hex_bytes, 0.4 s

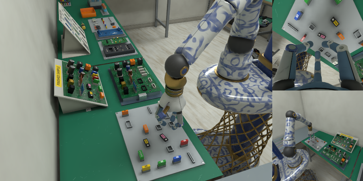R 118 589 548, 0 100 0, -50 0 87, 29, tips 0 -23 146, 19 11 146, -19 11 147. Base. Camera 697, -1 62 79, 100 2 0

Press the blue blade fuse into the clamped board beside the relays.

93145797E7E2806A59CBA800800800800800800800800800800800800
